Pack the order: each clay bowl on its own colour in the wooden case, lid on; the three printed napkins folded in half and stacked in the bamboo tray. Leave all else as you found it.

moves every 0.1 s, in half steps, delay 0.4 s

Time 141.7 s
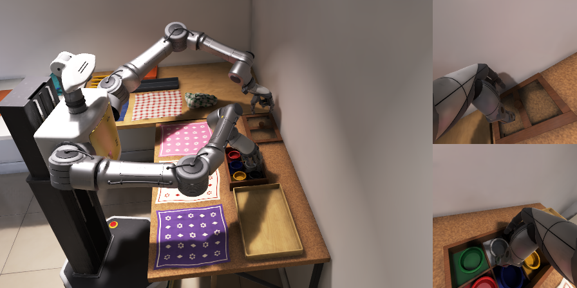C539 R527745524519596522574500433036t513515634i516587635m507547580r489543571e472692447 L544734595499600500402499482047t511492635i518405637m506452597r489458582e448655634

Li500499500m500493500r501492499
hold
hold
R498488498 L498498498t501495501i500507501m500504500r500504500
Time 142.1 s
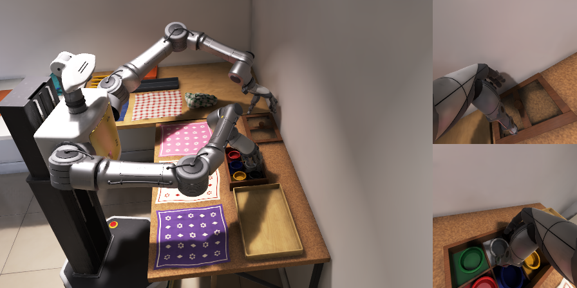C539 R527745524519596522574500433036t513515634i516587635m507547580r489543571e472692447 L544734595499600500402499482102t509510633i525389635m507395635r488395632e448655634

R496474497 L498500498t501491501i500510501m500507501r500508500
R491452493500498500500e501482494 L496502497t502489500i500511500m500510500r500510500
R486438484500496500500e501474480 L496502497t502490500i500510500m500511500r500510500
R476446456498492502500e497476453 L498504498500502500500t502491500i500510500m500511500r500510500e507502495
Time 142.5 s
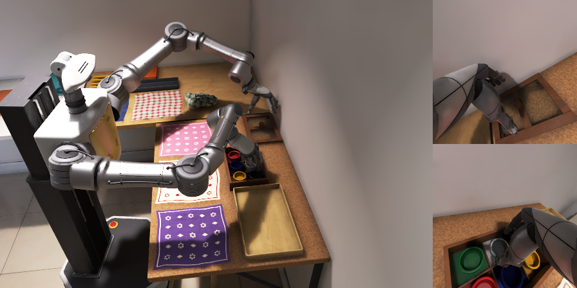C539 R527745524519596522574500433036t513515634i516587635m507547580r489543571e472692447 L544734595499600500402499482104t509510633i525388635m507388635r489387631e448655634

R466462428493486503500e491484424 L498504498t502491500i500510500m500510500r500510500
R460478411493484503500 L499504496t502490500i500511500m500510500r500511500
R457490407493482505500 L496508497t502489500i500511500m500511500r500511500
R459490407491482505500 L498506500500502498500t502490500i500505500m500511500r500511500
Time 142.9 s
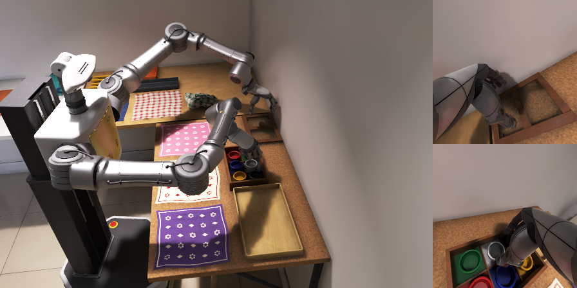C539 R526736523519596522575500434036t513515634i516587635m507547580r489543571e472688445 L544735595499600500402499482081t511498634i525401636m507399635r489398631e448656633

R459492407491482505500 L498506500t500497500i500504500m500505500r500505500
R457492409491482507500 L498506498t500498500m500503500r500504500
R457492407491482507500 L498506498i500503500
R459492407491482505500 L498508498500502500500t500494499i500504499m500503499r500501500
